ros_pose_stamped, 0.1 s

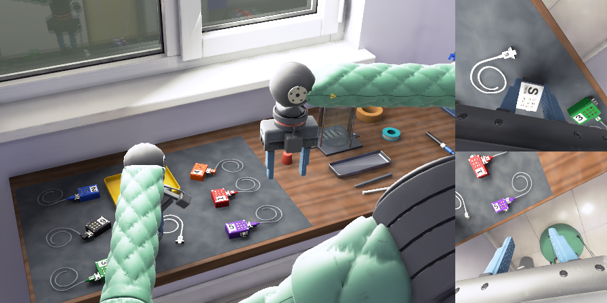R 680 161 210, 0 0 -100, -12 -99 0, 60. L 748 450 33, 1 0 -100, -67 75 -1, 34. Camera -219 558 951, 78 -23 -58, -28 -96 0
right_pose: {position: {x: 0.6801, y: 0.1607, z: 0.2096}, orientation: {x: 0.998, y: -0.062, z: -0.001, w: 0.002}}
right_gripper: {position: 0.0601}
left_pose: {position: {x: 0.7483, y: 0.4501, z: 0.0333}, orientation: {x: -0.356, y: 0.934, z: -0.003, w: 0.003}}
left_gripper: {position: 0.0340}

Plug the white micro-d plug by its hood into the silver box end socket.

right_pose: {position: {x: 0.6801, y: 0.1605, z: 0.2097}, orientation: {x: 0.998, y: -0.062, z: -0.001, w: 0.002}}
left_pose: {position: {x: 0.7516, y: 0.4491, z: 0.0654}, orientation: {x: -0.369, y: 0.929, z: -0.017, w: -0.009}}
left_gripper: {position: 0.0000}
